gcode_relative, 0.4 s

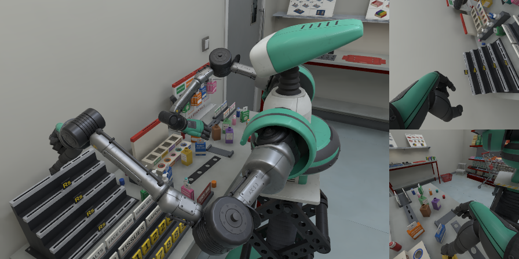R 397 -178 995, 19 -58 -79, -94 -33 2, 84, tips 15 -3 124, 21 96 126, 4 96 126, -12 97 122, -28 97 106. L 536 453 1249, 64 27 -72, -38 92 1, 24, tips 15 -20 124, 15 -74 126, 6 -43 74, -10 -40 66, -22 -39 59. Base. Camera 12 887 1675, 30 -81 -51, -94 -33 -3

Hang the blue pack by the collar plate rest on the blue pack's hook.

T1 G91 G1 X-11.4 Y-19.2 Z-42.4 A-0.6 B-0.3 C-4.0 S84.0
T2 G91 G1 X0.0 Y0.0 Z0.0 A0.0 B0.0 C0.0 S24.0
